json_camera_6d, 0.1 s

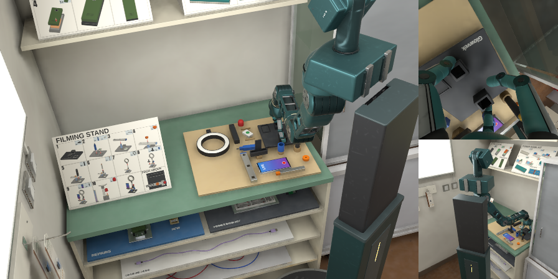R 351 -57 2093, 40 68 62, 59 33 -74, 88, tips 0 -74 152, 4 3 140, -68 39 153. Base. Camera 1375, -7 -77 -64
{"arm": {"position": [0.351, -0.057, 2.093], "rotation": [0.707, -0.656, 0.265, 0.586, 0.334, -0.738], "gripper": 0.088, "thumb": [0.000, -0.074, 0.152], "index": [0.004, 0.003, 0.140], "middle": [-0.068, 0.039, 0.153]}, "base": [0.000, 0.000, 0.000]}

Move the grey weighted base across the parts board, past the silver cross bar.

{"arm": {"position": [0.349, -0.066, 2.085], "rotation": [0.716, -0.642, 0.273, 0.591, 0.351, -0.726], "gripper": 0.073, "thumb": [0.000, -0.034, 0.151], "index": [0.005, 0.003, 0.141], "middle": [-0.017, 0.012, 0.151]}, "base": [0.000, 0.000, 0.000]}
